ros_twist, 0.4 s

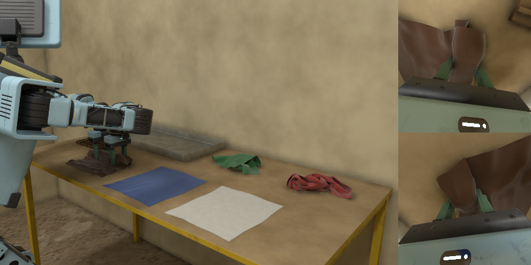R 493 -65 816, 0 0 -100, -100 -1 0, 49. L 491 55 817, -1 -1 -100, 100 1 -1, 51. Base. Camera -471 -1357 1366, 73 63 -26, 65 -76 1

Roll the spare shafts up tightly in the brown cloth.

right_twist: {linear: {x: 0.002, y: 0.001, z: 0.021}, angular: {x: 0.00, y: -0.01, z: 0.01}}
right_gripper: {position: 0.043}
left_twist: {linear: {x: 0.001, y: 0.000, z: 0.021}, angular: {x: 0.00, y: 0.00, z: 0.00}}
left_gripper: {position: 0.044}
cmd_vel: {linear: {x: 0.000, y: 0.000}, angular: {z: 0.000}}
